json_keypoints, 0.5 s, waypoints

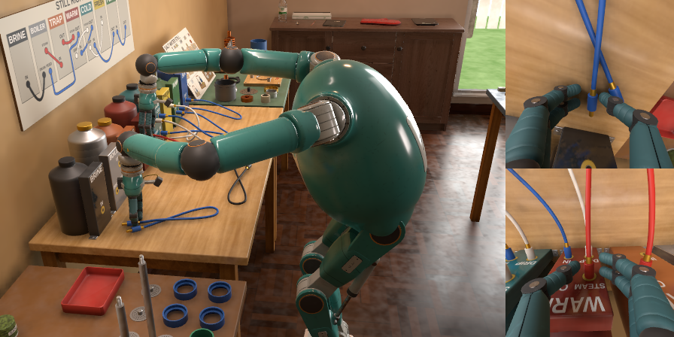R 660 -64 141, 7 2 -100, -6 100 2, 27, tips 0 -23 145, 12 21 147, -12 22 147. L 587 288 18, 4 7 -100, -32 95 5, 26, tips 0 22 145, 12 -21 146, -12 -21 146. Base. Camera 18 1474 821, 16 -88 -45, -98 -17 -2
{"right": {"points": [651.2, -66.5, 260.6, 661.1, -87.3, 140.5, 658.3, -40.5, 141.3], "thumb": [0.0, -22.5, 145.3], "index": [11.5, 21.4, 146.8], "middle": [-11.5, 21.5, 146.5]}, "left": {"points": [583.0, 280.0, 138.1, 580.1, 309.7, 19.6, 594.8, 266.2, 17.2], "thumb": [0.0, 22.1, 145.2], "index": [11.5, -20.6, 146.5], "middle": [-11.5, -21.3, 146.4]}, "base": [0.0, 0.0, 0.000]}

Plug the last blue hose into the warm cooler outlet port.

{"right": {"points": [651.5, -66.5, 260.4, 661.5, -87.3, 140.4, 658.6, -40.6, 141.2], "thumb": [0.0, -22.9, 145.2], "index": [11.5, 21.3, 146.9], "middle": [-11.5, 21.8, 146.8]}, "left": {"points": [583.2, 281.2, 136.3, 582.4, 304.9, 17.5, 593.0, 273.7, 15.8], "thumb": [0.0, 15.5, 145.2], "index": [11.5, -13.2, 146.3], "middle": [-11.5, -13.5, 146.4]}, "base": [0.1, 0.0, 0.000]}
